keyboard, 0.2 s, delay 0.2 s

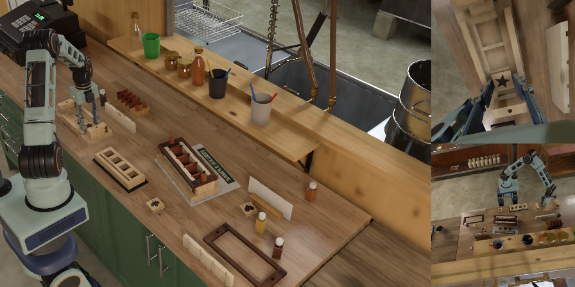R -490 1142 1587, 0 100 0, 73 0 69, 52. Base. Camera 2103, 3 61 79, 100 -4 0

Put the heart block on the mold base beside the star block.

> r10 z11
